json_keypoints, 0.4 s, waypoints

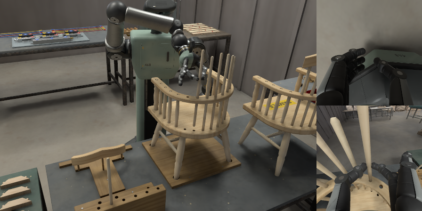R 618 118 1116, 90 21 -38, 23 -97 2, 7, tips 0 -14 145, 23 84 143, 0 11 146, -23 81 144. L -140 295 212, 0 -2 -100, 100 1 0, 20, tips 0 20 145, 23 -18 146, 0 -18 146, -23 -18 146. Base. Camera 1656 -192 1566, -87 12 -48, 12 99 3
{"right": {"points": [510.5, 92.4, 1161.5, 615.3, 130.7, 1115.3, 621.6, 104.5, 1115.7], "thumb": [0.0, -13.6, 144.6], "index": [23.0, 84.1, 143.0], "middle": [0.0, 11.1, 146.1], "ring": [-23.0, 80.8, 144.2]}, "left": {"points": [-140.6, 298.2, 332.0, -120.3, 295.7, 212.1, -160.2, 295.2, 212.0], "thumb": [0.0, 19.9, 144.8], "index": [23.0, -17.7, 146.3], "middle": [0.0, -17.7, 146.3], "ring": [-23.0, -17.7, 146.3]}, "base": [0.0, 0.0, 0.000]}

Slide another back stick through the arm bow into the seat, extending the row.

{"right": {"points": [508.5, 90.8, 1145.0, 614.6, 126.0, 1100.3, 619.3, 106.6, 1100.5], "thumb": [0.0, -6.0, 141.6], "index": [23.0, 88.9, 139.1], "middle": [0.0, -1.7, 140.5], "ring": [-23.0, 80.4, 144.3]}, "left": {"points": [-140.6, 298.1, 331.8, -120.1, 295.8, 211.9, -160.4, 295.2, 211.8], "thumb": [0.0, 19.8, 144.8], "index": [23.0, -18.6, 146.7], "middle": [0.0, -18.6, 146.7], "ring": [-23.0, -18.6, 146.7]}}
